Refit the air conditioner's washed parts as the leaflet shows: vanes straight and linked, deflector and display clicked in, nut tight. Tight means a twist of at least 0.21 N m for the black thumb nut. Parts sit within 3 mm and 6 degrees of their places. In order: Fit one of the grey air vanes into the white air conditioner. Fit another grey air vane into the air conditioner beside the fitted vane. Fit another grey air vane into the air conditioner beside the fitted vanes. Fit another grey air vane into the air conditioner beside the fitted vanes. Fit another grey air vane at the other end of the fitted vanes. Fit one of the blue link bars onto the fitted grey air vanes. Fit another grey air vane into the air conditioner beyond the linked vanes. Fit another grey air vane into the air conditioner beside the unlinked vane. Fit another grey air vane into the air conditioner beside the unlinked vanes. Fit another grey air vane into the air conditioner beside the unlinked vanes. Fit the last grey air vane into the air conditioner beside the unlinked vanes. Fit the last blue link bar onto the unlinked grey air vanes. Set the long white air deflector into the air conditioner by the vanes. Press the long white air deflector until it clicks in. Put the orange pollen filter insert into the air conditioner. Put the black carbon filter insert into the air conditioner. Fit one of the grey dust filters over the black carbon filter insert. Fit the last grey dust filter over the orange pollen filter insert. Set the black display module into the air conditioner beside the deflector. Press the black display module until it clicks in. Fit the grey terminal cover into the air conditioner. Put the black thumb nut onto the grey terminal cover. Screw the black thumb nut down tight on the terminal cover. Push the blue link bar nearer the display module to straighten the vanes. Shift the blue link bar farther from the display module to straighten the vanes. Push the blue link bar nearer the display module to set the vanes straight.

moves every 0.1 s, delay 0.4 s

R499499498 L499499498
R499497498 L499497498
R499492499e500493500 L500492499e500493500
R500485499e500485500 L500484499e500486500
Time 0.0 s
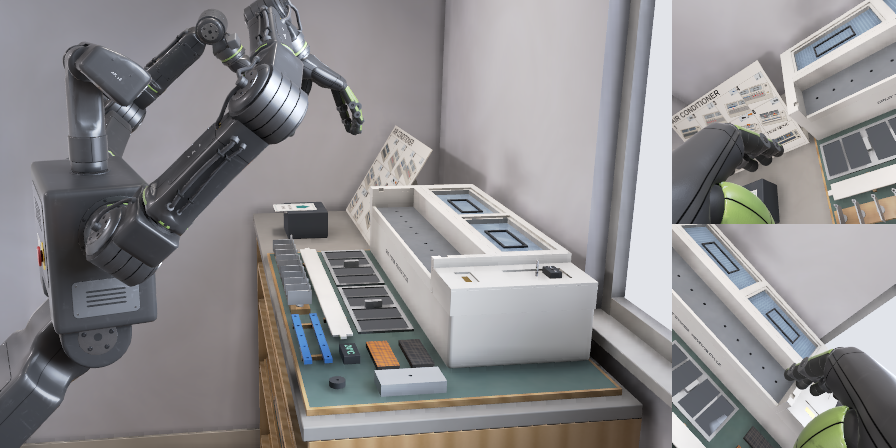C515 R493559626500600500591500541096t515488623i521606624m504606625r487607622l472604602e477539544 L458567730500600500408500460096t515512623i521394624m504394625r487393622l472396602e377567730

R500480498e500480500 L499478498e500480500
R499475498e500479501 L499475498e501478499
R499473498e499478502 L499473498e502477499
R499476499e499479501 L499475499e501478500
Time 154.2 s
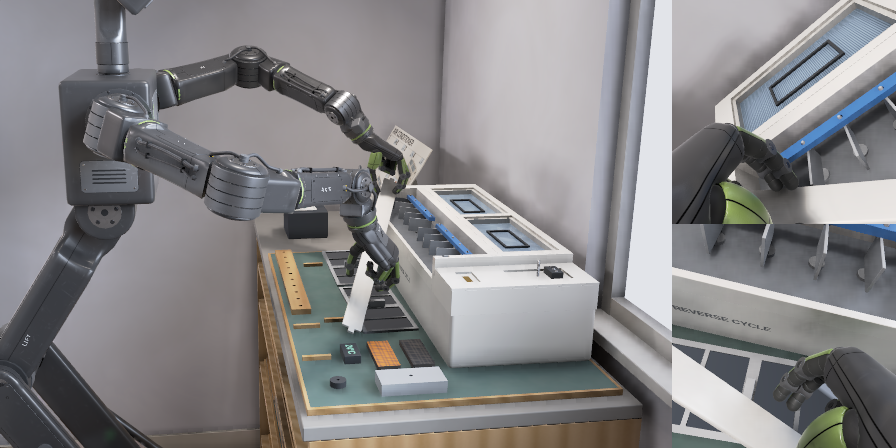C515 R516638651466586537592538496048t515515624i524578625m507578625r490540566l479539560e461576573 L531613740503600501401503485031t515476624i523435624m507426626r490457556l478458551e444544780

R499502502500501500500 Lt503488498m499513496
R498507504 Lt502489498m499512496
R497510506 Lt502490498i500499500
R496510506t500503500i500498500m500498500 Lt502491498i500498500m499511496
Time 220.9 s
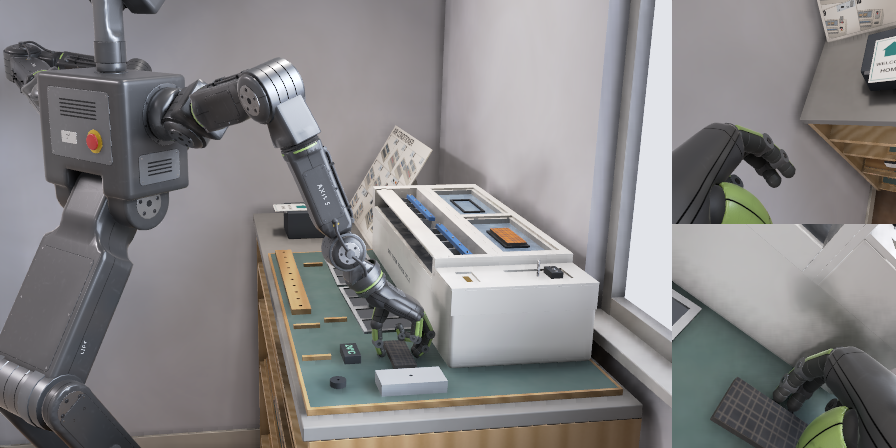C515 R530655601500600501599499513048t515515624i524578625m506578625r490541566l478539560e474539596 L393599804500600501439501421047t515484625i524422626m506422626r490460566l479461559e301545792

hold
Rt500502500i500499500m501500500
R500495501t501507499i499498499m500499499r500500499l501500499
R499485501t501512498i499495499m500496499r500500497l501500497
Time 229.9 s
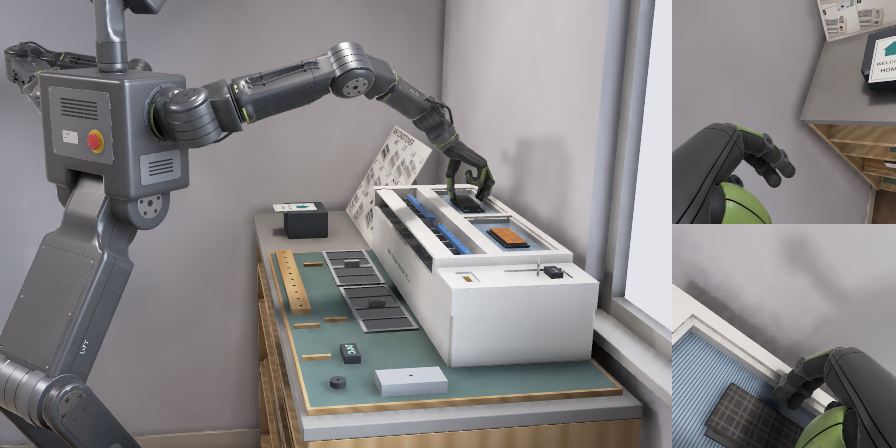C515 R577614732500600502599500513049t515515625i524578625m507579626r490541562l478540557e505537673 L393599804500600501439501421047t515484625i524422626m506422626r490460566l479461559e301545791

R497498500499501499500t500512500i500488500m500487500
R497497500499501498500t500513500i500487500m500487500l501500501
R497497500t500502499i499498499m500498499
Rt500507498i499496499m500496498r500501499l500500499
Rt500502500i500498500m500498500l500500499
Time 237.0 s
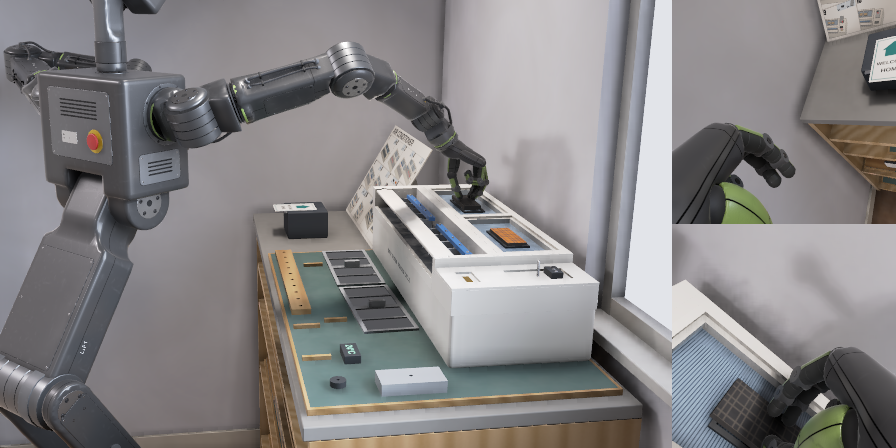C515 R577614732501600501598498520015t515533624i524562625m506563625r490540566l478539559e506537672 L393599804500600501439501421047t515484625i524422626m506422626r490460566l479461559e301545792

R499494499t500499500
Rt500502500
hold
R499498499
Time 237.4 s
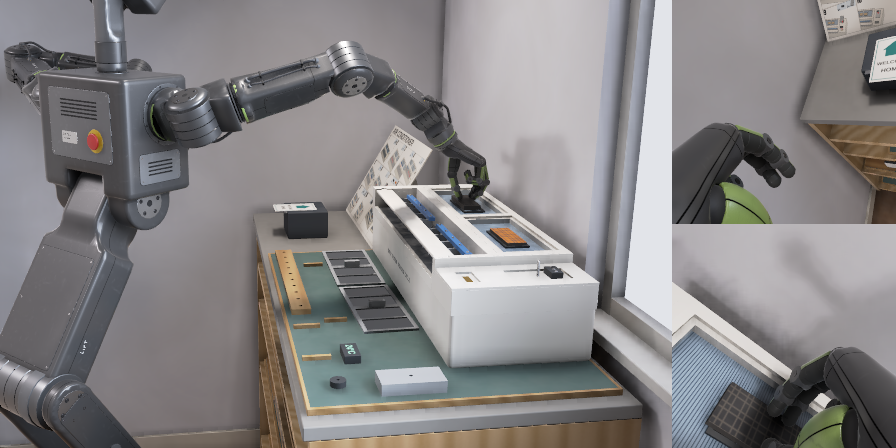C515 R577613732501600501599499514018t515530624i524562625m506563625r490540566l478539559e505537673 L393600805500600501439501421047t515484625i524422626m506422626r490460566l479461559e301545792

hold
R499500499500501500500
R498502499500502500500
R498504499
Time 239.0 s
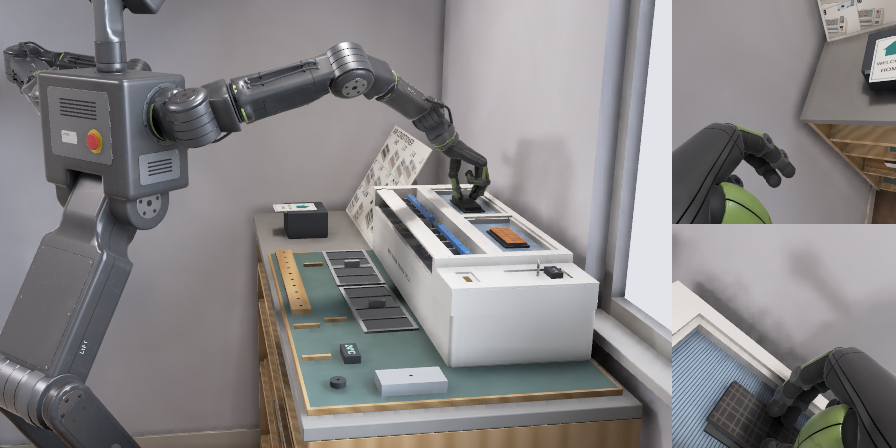C515 R577614732502600501598498520017t515531625i524562625m506563625r490540566l478539559e506537672 L393599805500600501439501421047t515484625i524422626m506422626r490460566l479461559e301545792

R498497500
R499494500
R499491499500500500500
hold
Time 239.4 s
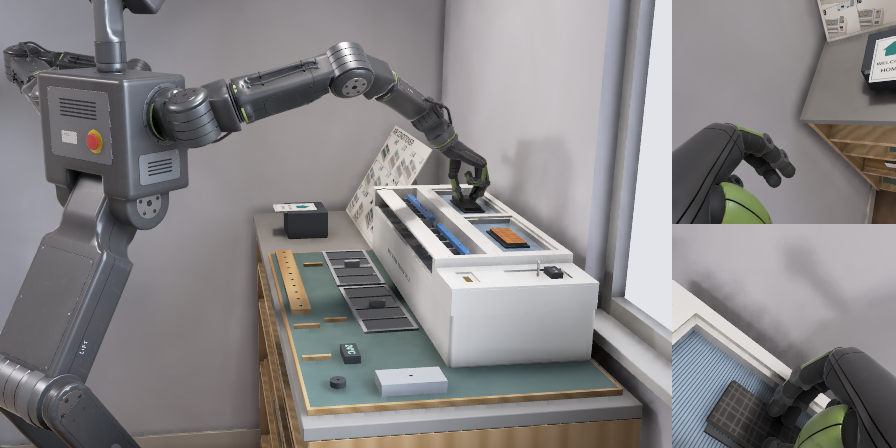C515 R577614732502600502599498514015t514532624i524562625m506563625r490540566l478539559e506537673 L393599804500600501439501421047t515484625i524422626m506422626r490460566l479461559e301545792

hold
hold
hold
hold
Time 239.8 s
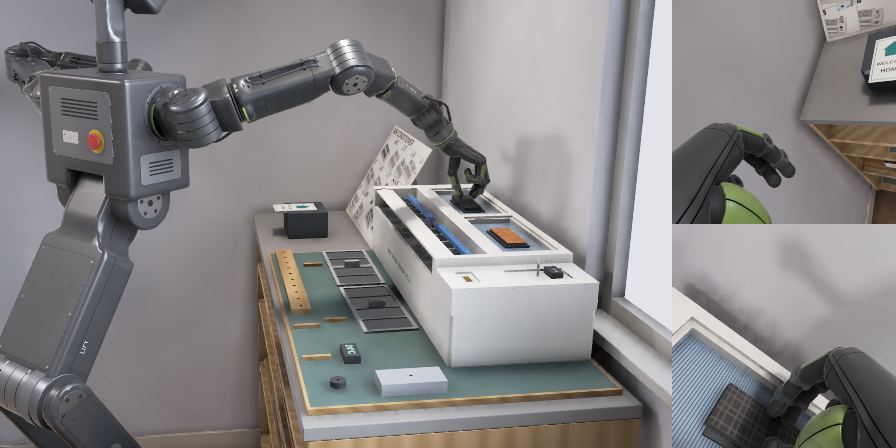C515 R577612732502600501599498513016t515532624i524562625m506563625r490540566l478539559e505536673 L393599804500600501439501421047t515484625i524422626m506422626r490460566l479461559e301545792

hold
R497494505500499500500t500495500i500504500m500504500
R494491510500497500500
R493492513500494500500
R493496512500491500500
R493498512500489500500
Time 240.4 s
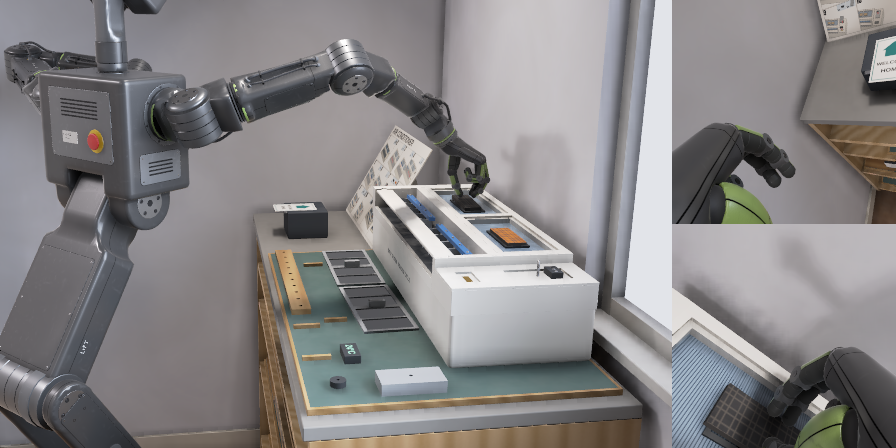C515 R577612732502600501599498513016t515532624i524562625m506563625r490540566l478539559e505536673 L393599805500600501439501421047t515484625i524422626m506422626r490460566l479461559e301545791

R493499511500489501500t500500501
R493499512500489501500
R493499512500489500500
R493500512500490500500
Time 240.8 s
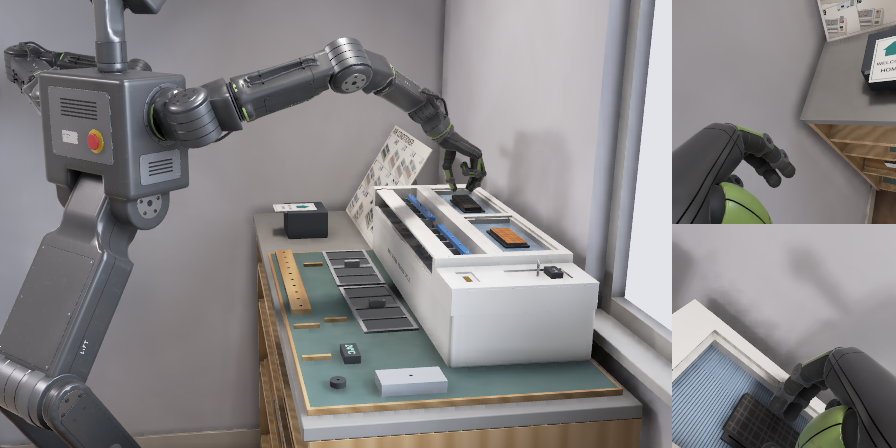C515 R575610737502600501598498522024t515527624i524566625m506566625r490540566l478539559e505535674 L393599805500600501439501421047t515484625i524422626m506422626r490460566l479461559e300545791

R493501512500490500500
R493505512500493500500
R494510509e499503513
R496512505e497499515
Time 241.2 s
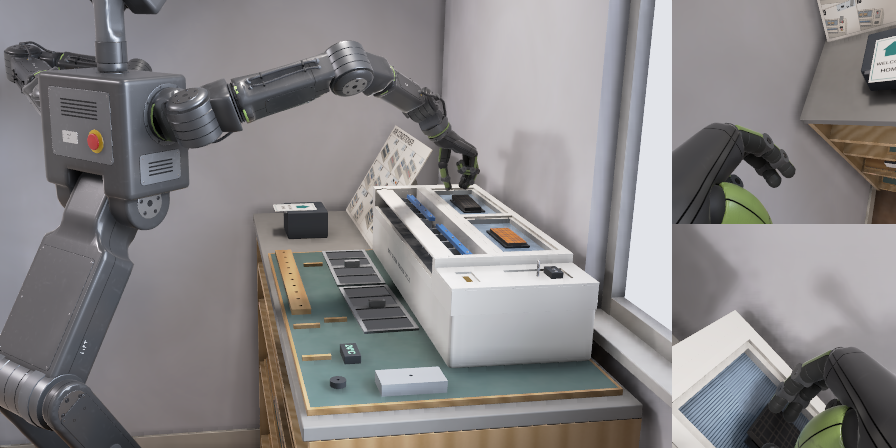C515 R572610742501600501593499538025t515527625i524566625m506566625r490540566l478539559e505537674 L393599804500600501439501421047t515484625i524422626m506422626r490460566l479461559e300545791

R499511501e497500511
R500506497e499501505
R499501494e500499500
R500498493e500499497
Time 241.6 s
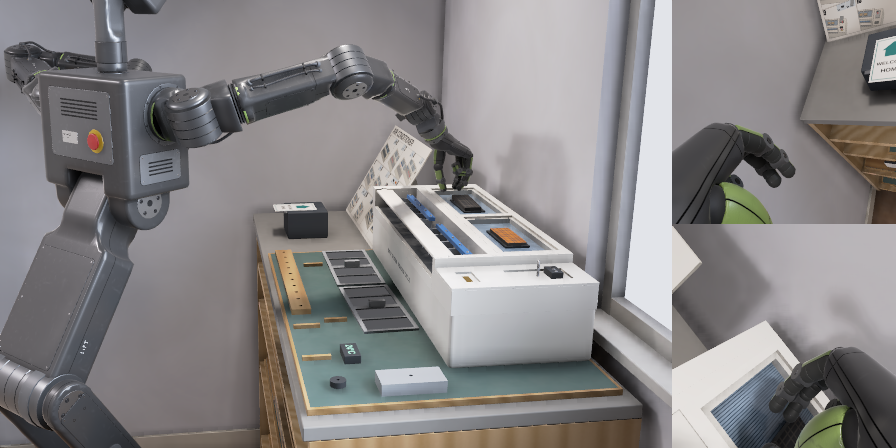C515 R569612748500600501588499547024t515527625i524566625m506566625r490540566l478539559e505538677 L393599804500600501439501421047t515484625i524422626m506422626r490460566l479461559e300545791

R500498493e501500497
R500499494
R500498495
R499496497
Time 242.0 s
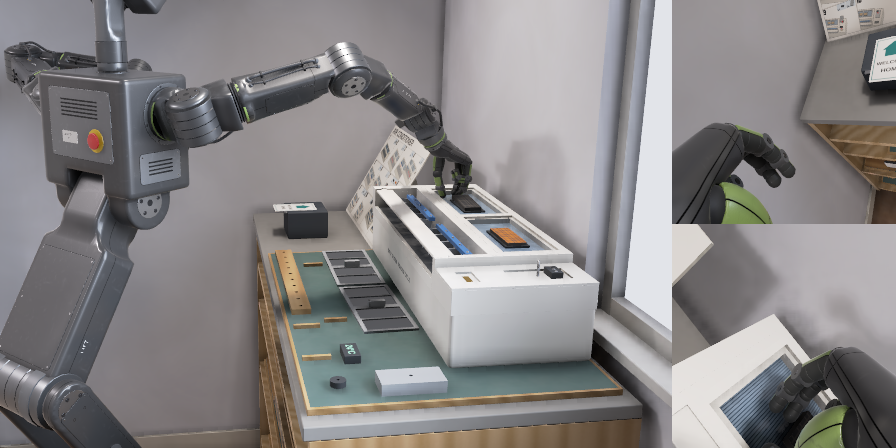C515 R569616747501600501588499547024t515527625i524566625m506566625r490540566l478539559e504537679 L393600805500600501439501421047t515484625i524422626m506422626r490460566l479461559e300545791

R499493499
R499489497
R500487494
R500491495
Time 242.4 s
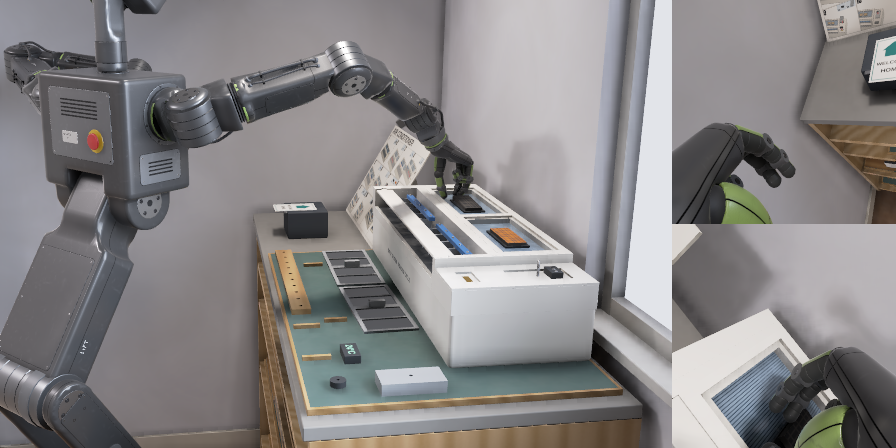C515 R570616745501600501588499547024t515527625i524566625m506567625r490540566l478539559e505537677 L393599804500600501439501421047t515484625i524422626m506422626r490460566l479461559e300545791

hold
hold
hold
hold
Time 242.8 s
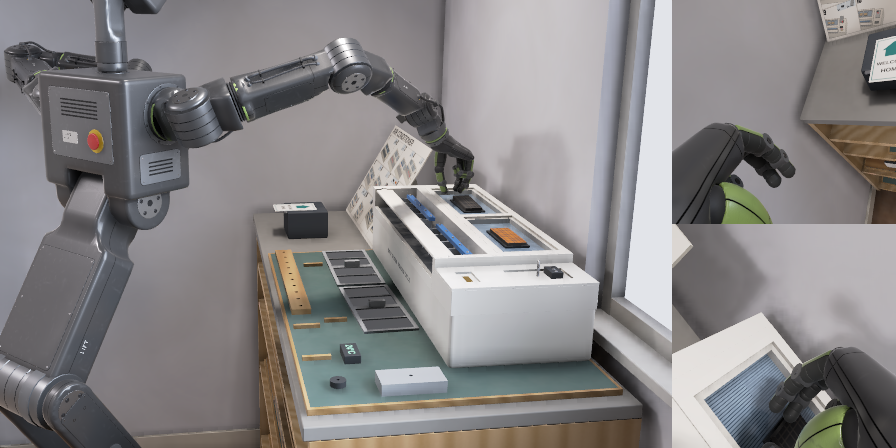C515 R570612744501600501588499547024t515527625i524566625m506567625r490540566l478539559e504535675 L393599805500600501439501421047t515484625i524422626m506422626r490460566l479461559e300545791

hold
R498502503
R498506507500499501500
R498509506
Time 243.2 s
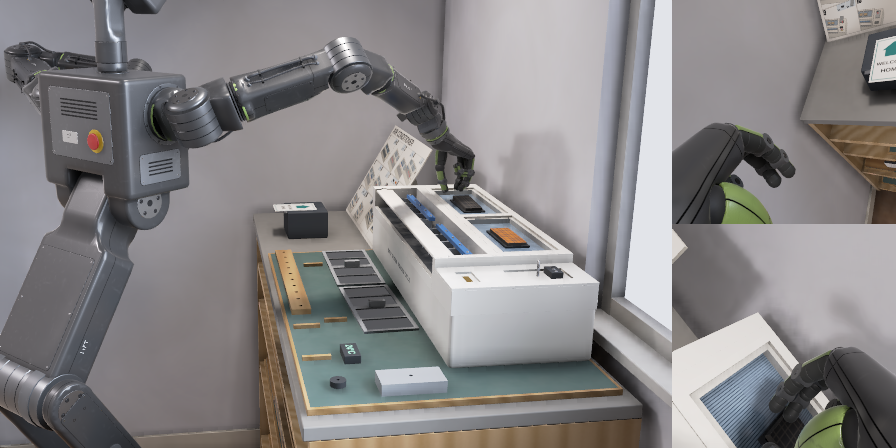C515 R570611744501600501588499547024t515527625i524566625m506567625r490540566l478539559e504535675 L393599805500600501439501421047t515484625i524422626m506422626r490460566l479461559e301545791

R499509501
R499505497
R500501495
R500498495
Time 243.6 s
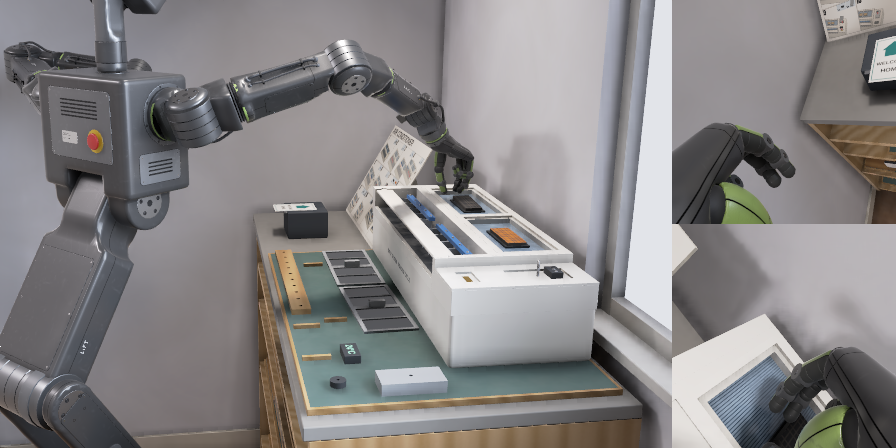C515 R570613745500600501588500547024t515527625i524566625m506567625r490540566l478539559e505536677 L393599804500600501439501421047t515484625i524422626m506422626r490460566l479461559e300545791

R499498495
R499499497
R499499499
R499496501
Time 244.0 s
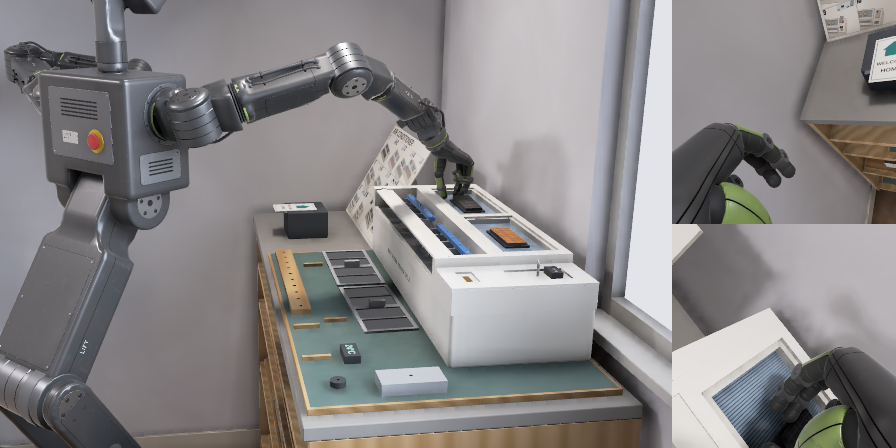C515 R570616745500600501588500547024t515527625i524566625m506567625r490540566l478539559e505538677 L393599804500600501439501421047t515484625i524422626m506422626r490460566l479461559e300545791

R499492501
R499489498
R499487494
R499491495
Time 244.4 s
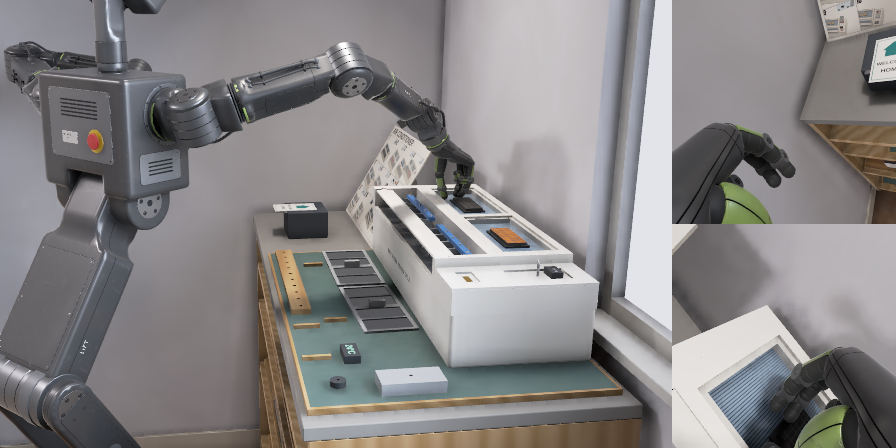C515 R570616744500600501588500547024t515527625i524566625m506566625r490540566l478539559e505537676 L393599804500600501439501421047t515484625i524422626m506422626r490460566l479461559e300545791

R500496497
hold
hold
hold
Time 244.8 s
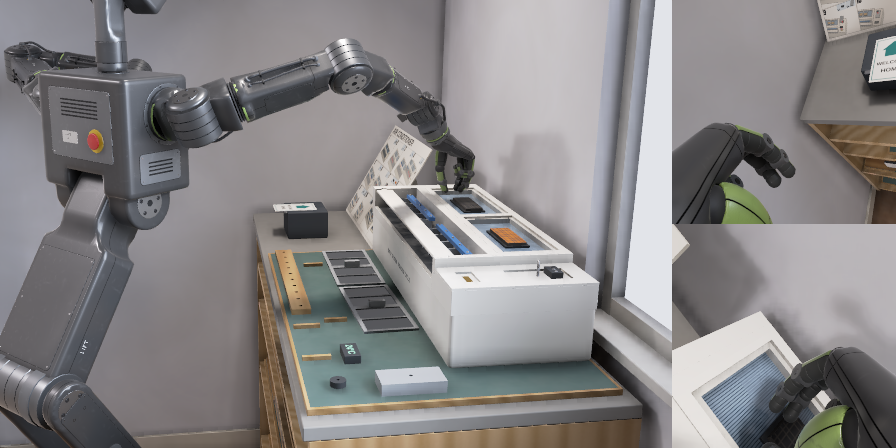C515 R570611743500600501588500547024t515527625i524566625m506566625r490540566l478539559e505536675 L393599804500600501439501421047t515484625i524422626m506422626r490460566l479461559e300545791

hold
R493491498500499500500t501504499i500499500m500499500
R487484496500497499500t501508498i500497499m500497499r500500498l501500499
R476481494499491499500t500503499i500499500m500499500r499500500l501500500
R467483491498486499500t500505499i500498500m500498500r500500499l500500499
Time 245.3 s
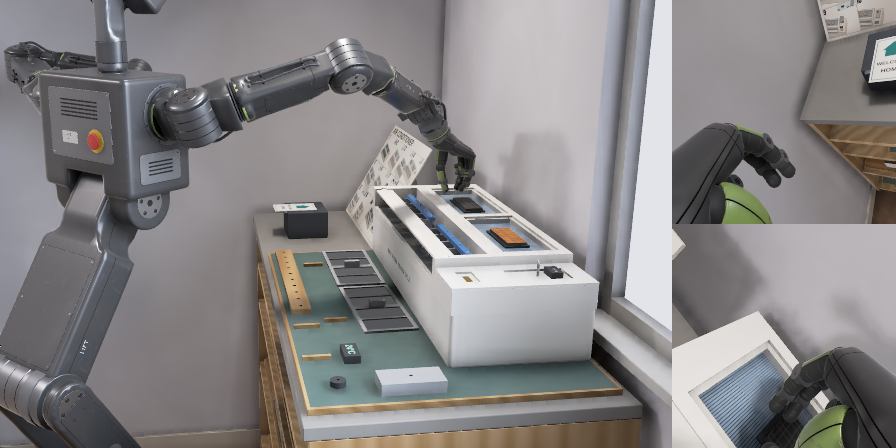C515 R570611743500600501588500547024t515527625i524566625m506566625r490540566l478539559e505535674 L393599805500600501439501421047t515484625i524422626m506422626r490460566l479461559e301545791

R461486490497484498500t500496501i500501501m500500501r500500501l500500501
R459490490497483498500
R458495490498483499500
R458500489498483499500e495493475
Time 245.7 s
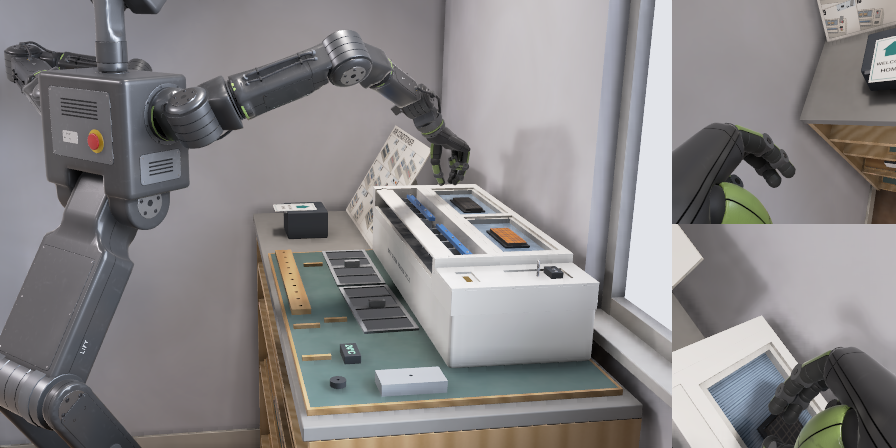C515 R565606742501600500585499553017t515533623i524564625m506565624r490540565l479539559e504530669 L393599804500600501439501421047t515484625i524422626m506422626r490460566l479461559e300545791

R458504489498483498500
R459508490498483498500
R460514490498483498500
R462518490498483498500
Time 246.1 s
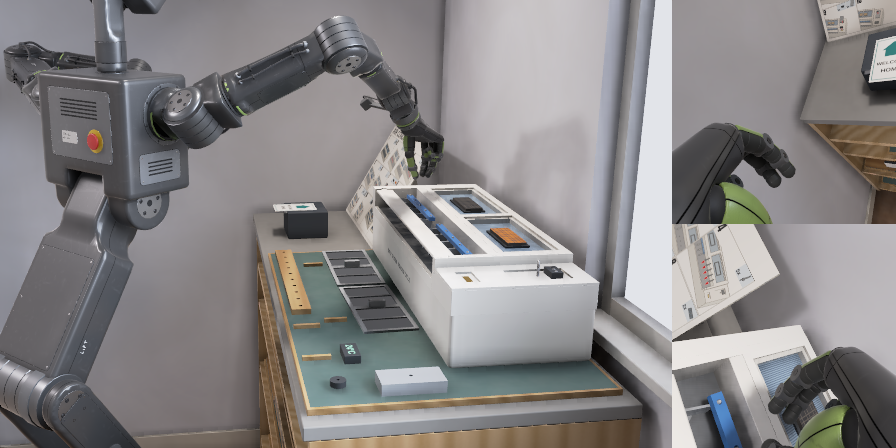C515 R550602738504600498571499570020t515530624i524565626m506565625r490540566l479539560e501524656 L393599804500600501439501421047t515484625i524422626m506422626r490460566l479461559e301545791

R465523491498483498500
R469528492499483498500
R473532492499483498500
R477536493499482498500
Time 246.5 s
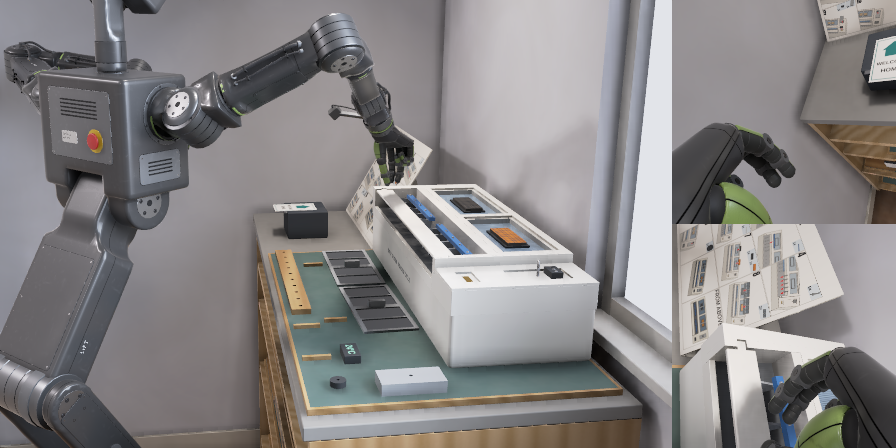C515 R530606733509600497548499588021t515529624i524565626m506565625r490540566l479539560e500523647 L393599804500600501439501421047t515484625i524422626m506422626r490460566l479461559e301545792

R481538495500482497500
R485539496500483497500
R488541497500484498500
R492542498500485498500
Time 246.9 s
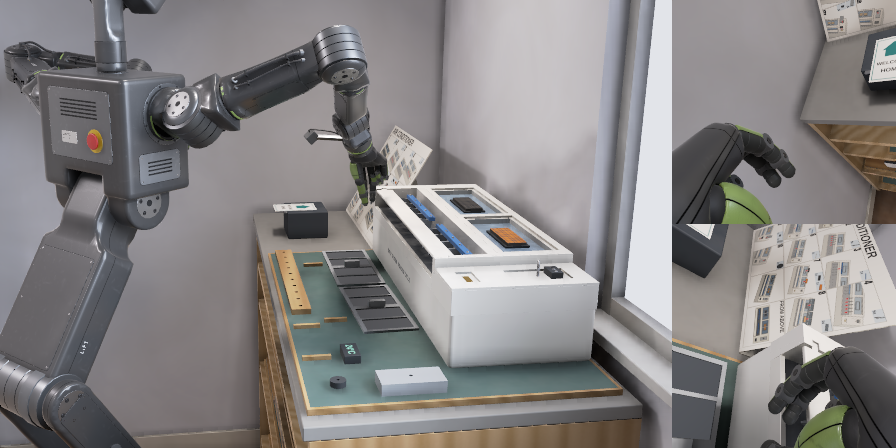C515 R518616730514599497527499596021t515529624i524565626m506565625r490540566l479539560e502529643 L393599804500600501439501421047t515484625i524422626m506422626r490460566l479461559e301545792

R495535498501488498500
R497524498501492499500
R498512498
hold
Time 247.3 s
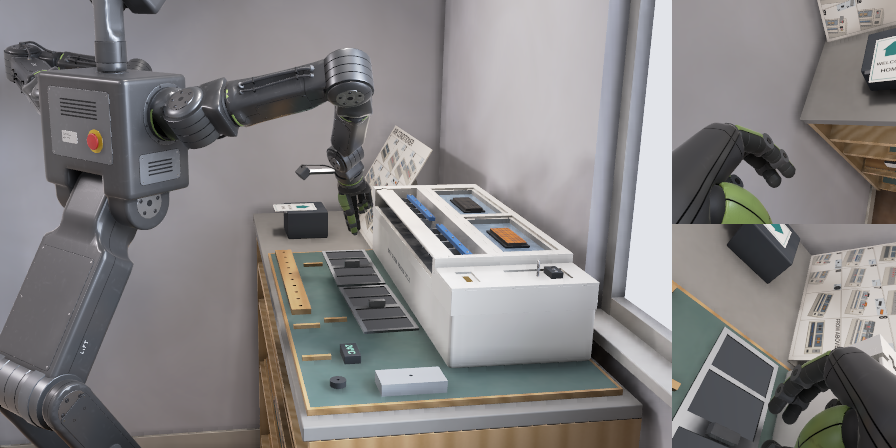C515 R510635728519598501498499600021t515529624i524565626m506565625r490540566l479539560e506540645 L393599804500600501439501421047t515484625i524422626m506422626r490460566l479461559e301545792

hold
hold
hold
R500499500500500499500e500495506
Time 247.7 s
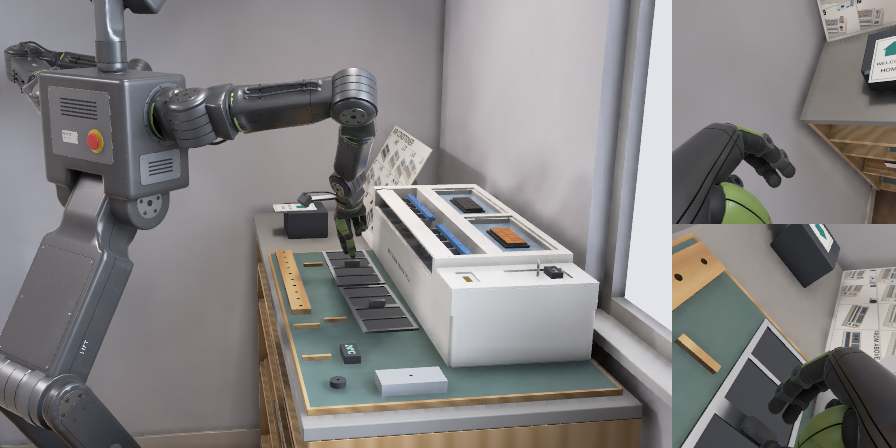C515 R509647728520598504485499599021t515529624i524565626m506565625r490540566l479539560e508548647 L393599804500600501439501421047t515484625i524422626m506422626r490460566l479461559e301545792

Re500491510
Re500490510
R499498499e500491509
Re500492509
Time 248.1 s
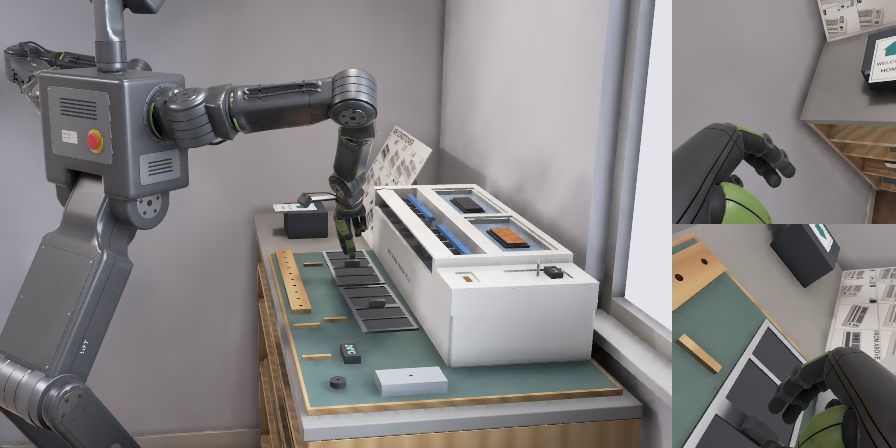C515 R509647728520598504485499599021t515529624i524565626m506565625r490540566l479539560e508548647 L393599804500600501439501421047t515484625i524422626m506422626r490460566l479461559e301545792

Re499492510
hold
Re499494508
Re499492511
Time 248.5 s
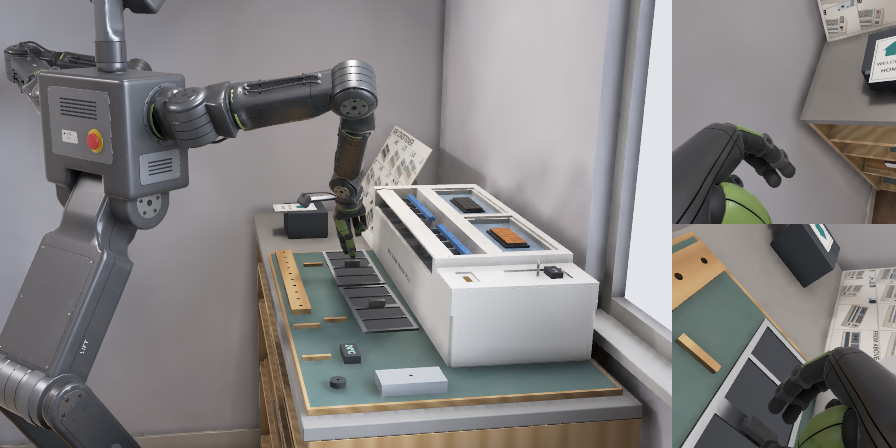C515 R509647728521598504485499599021t515529624i524565626m506565625r490540566l479539560e508544651 L393599805500600501439501421047t515484625i524422626m506422626r490460566l479461559e301545792

R500499500
hold
hold
R499505499500500501500
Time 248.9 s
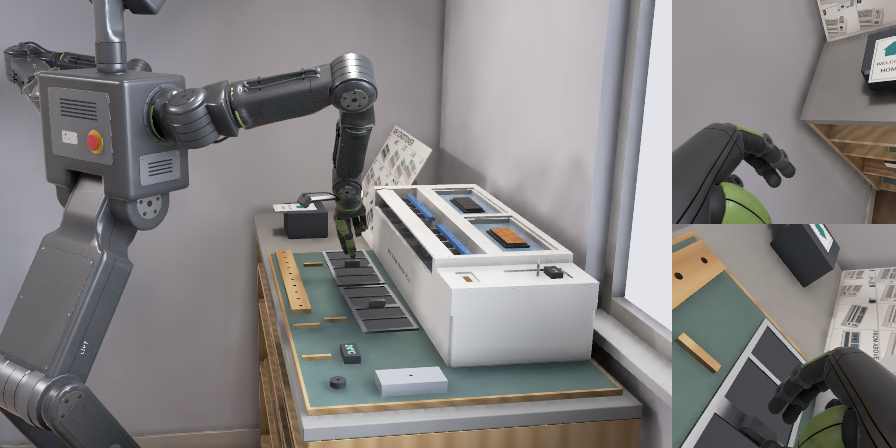C515 R509647728521598504485499599021t515529624i524565626m506565625r490540566l479539560e508542654 L393599804500600501439501421047t515484625i524422626m506422626r490460566l479461559e301545792

R499511499t500504500i500494500m500495500
R500513499e503512503
R500511500501500500500t500504500i500494500m500495500e502508507
R500506500t500504501i500493500m500495500e501504506
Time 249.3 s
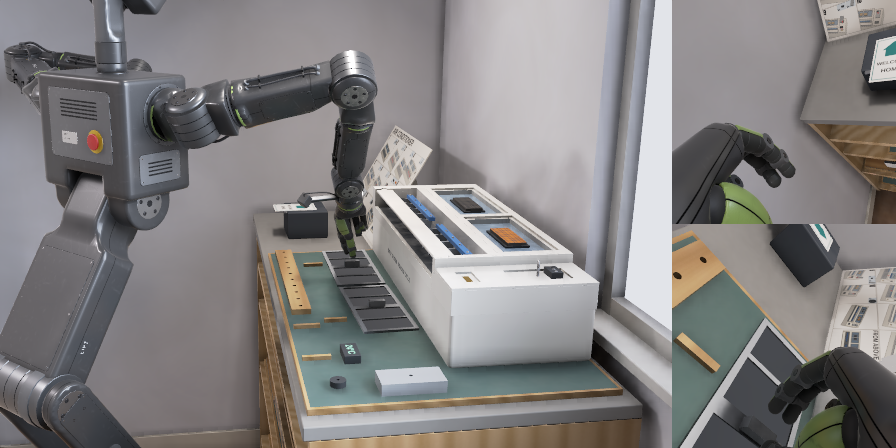C515 R509647728521598504485499599021t515529624i524565626m506565625r490540566l479539560e507540656 L393599805500600501439501421047t515484625i524422626m506422626r490460566l479461559e301545792

R499502499t500503501i500499500m500495500
Rt500499500m500494500
R499499498t500506498i499495499m500497499
R499491498t501515495i499491498m499495497r500500498l500500498
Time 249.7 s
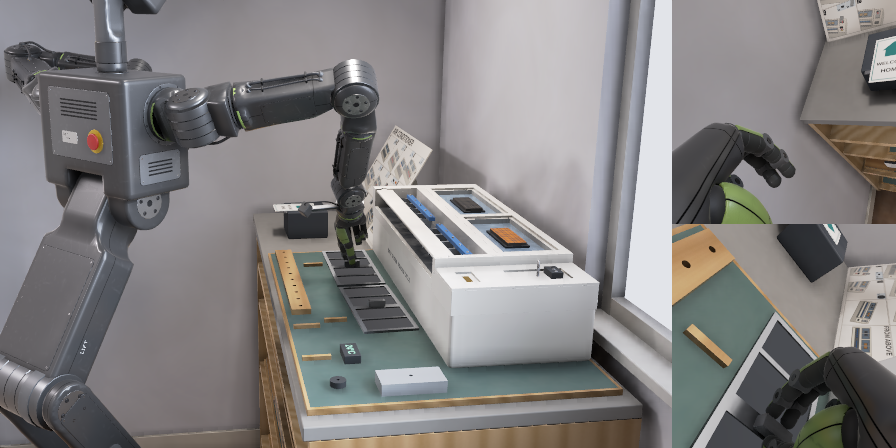C515 R509653728520598504485499599011t515533624i524559626m506559626r490540566l479539560e508545657 L393599804500600501439501421047t515484625i524422626m506422626r490460566l479461559e301545792

R497480498t502523492i498488496m499492495r500500497l501500497
R494465498t502524491i498488495m499491494r500500497
R491455498i497488495m499489494r500500497l501501497
R492450498t503523491r500500497
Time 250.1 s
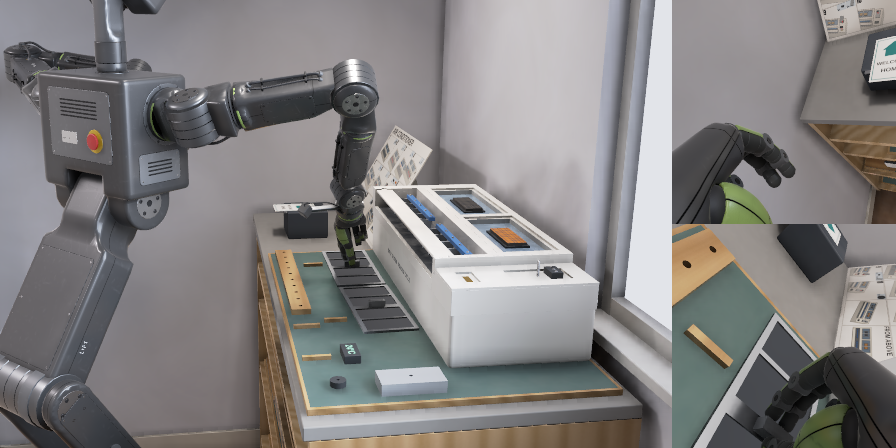C515 R509652728520598504485499599009t515533625i524556626m507556626r490540566l479539560e508545658 L393599804500600501439501421047t515484625i524422626m506422626r490460566l479461559e301545792

R495448497r500500497l500500498
R500448498499501500500r500500497l500500498
R506450498
R514451498r500501497l500501498
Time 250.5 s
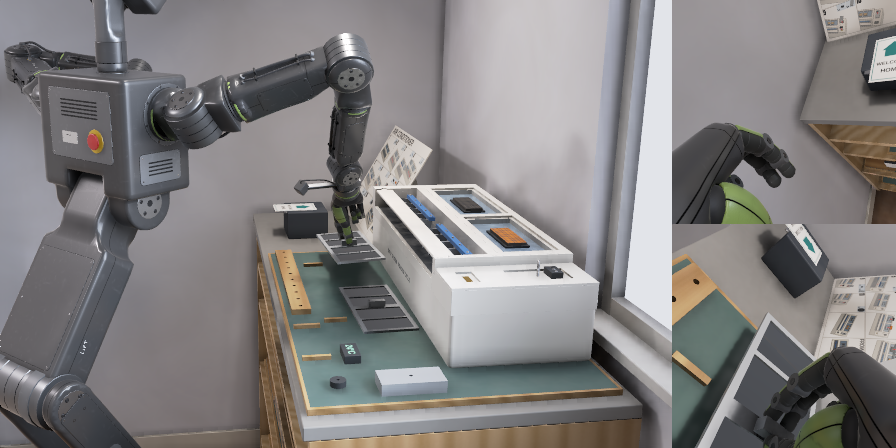C515 R507637727520598505485498599007t514534624i524555626m506556625r490540562l479540556e505532656 L393599804500600501439501421047t515484625i524422626m506422626r490460566l479461559e301545792

R522454499
R530460500e489488492
R537468500i498487495m500490495r500501499l500501499e497497494
R543476500
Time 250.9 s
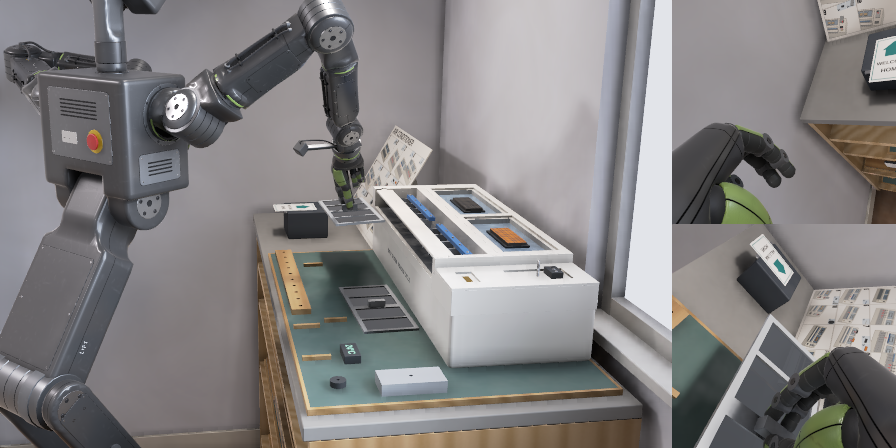C515 R508615727520598504486499599006t514535624i524556626m505556625r490540559l479540554e495514652 L393599805500600501439501421047t515484625i524422626m506422626r490460566l479461559e301545792

R546484501
R548490501t504523491r499501499l500501499
R549495501
R549501502
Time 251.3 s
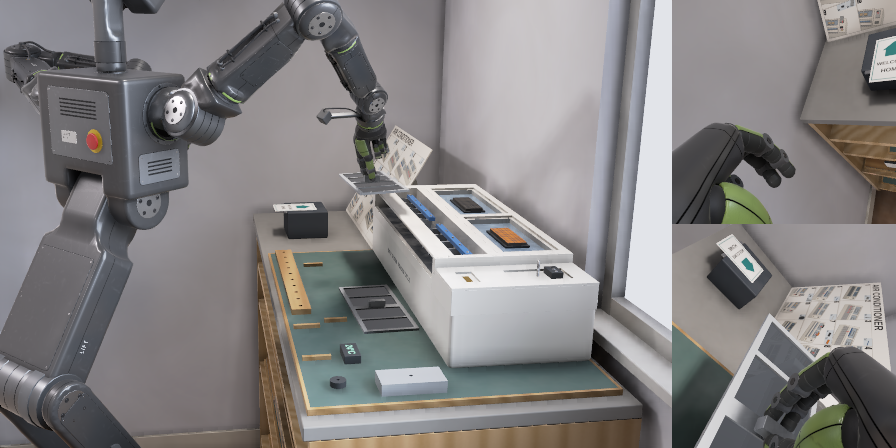C515 R522599727520598504485499599006t514535624i524555626m506557625r490541557l478541552e489508648 L393599804500600501439501421047t515484625i524422626m506422626r490460566l479461559e301545792

R549505502
R548508502
R547511502
R543515502
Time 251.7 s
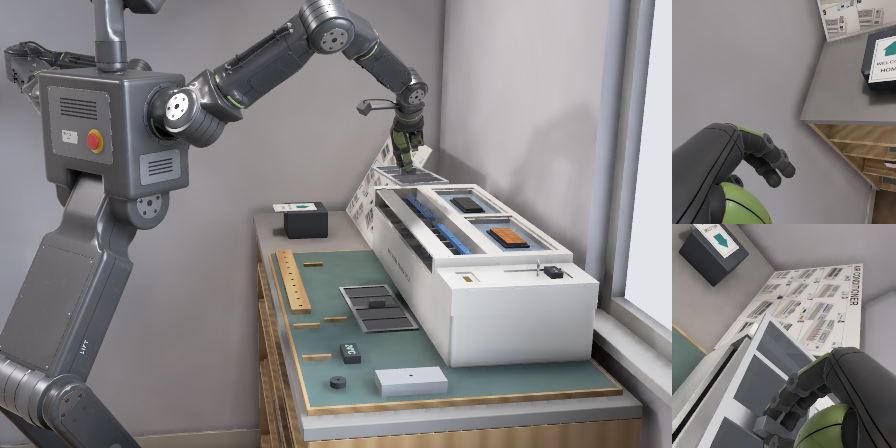C515 R544596728519598504485499599006t515535624i525555626m506557625r490542556l478542551e495514651 L393599804500600501439501421047t515484625i524422626m506422626r490460566l479461559e301545792

R539516502
R527513501e506531533
R511505500e500512521
R501498500500500498500
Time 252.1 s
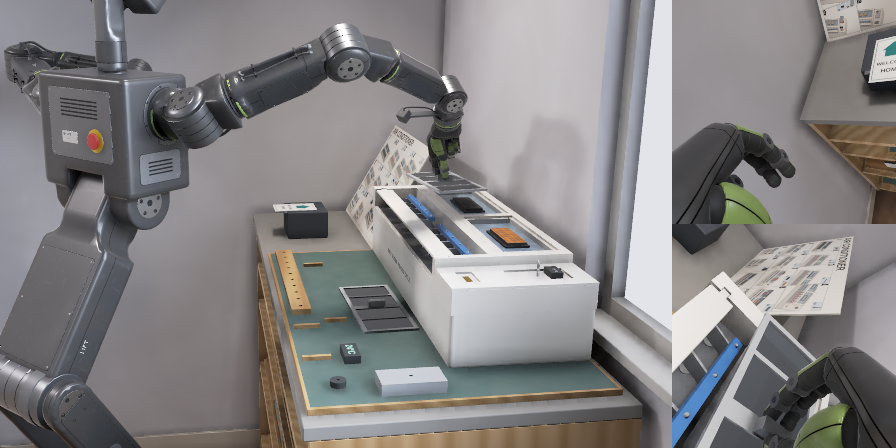C515 R565601729519598504486499599006t515535624i525555626m506557625r490542556l478542551e503528661 L393599804500600501439501421047t515484625i524422626m506422626r490460566l479461559e301545792

hold
R499497499
Rt505523491i496487494r500501500
hold
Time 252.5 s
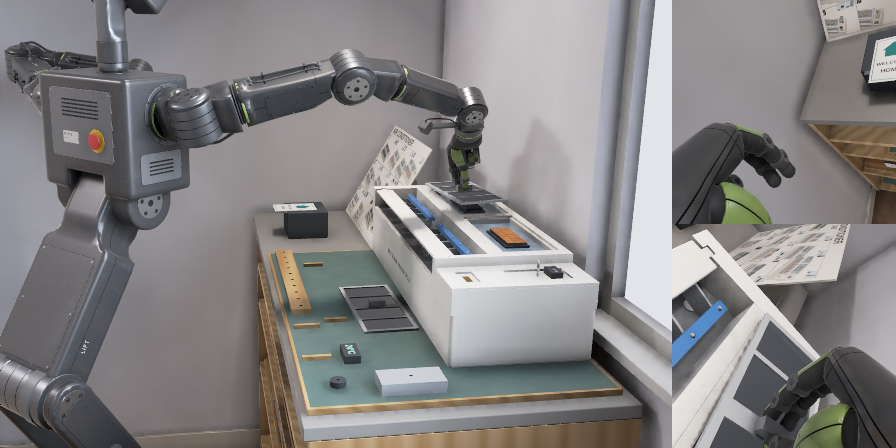C515 R575607730519598504486499599006t515535624i525555626m506557625r490542556l478542551e506540673 L394600805500600501439501421047t515484625i524422626m506422626r490460566l479461559e301545791

R495496494
R490493486
R484490478
R479489473
